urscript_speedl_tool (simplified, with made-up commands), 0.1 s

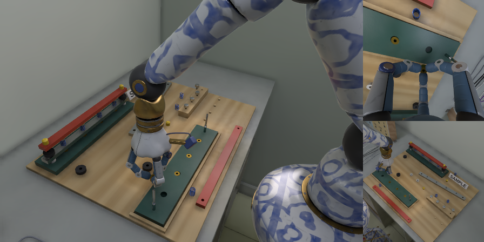R -38 505 421, 5 99 -15, -61 -9 -79, 11, tips 0 -13 132, 12 7 132, -11 6 132. Base. Camera 564, 4 61 79, 100 -6 0

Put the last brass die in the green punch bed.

speedl(in_tool([0.095, -0.016, 0.051, -0.06, 0.04, 0.12]), a=5)
rq_move(255)
set_thumb([0.000, 0.000, 0.000])
set_index([0.000, 0.000, 0.000])
set_middle([0.000, 0.000, 0.000])
set_base([0.000, 0.000, 0.00])
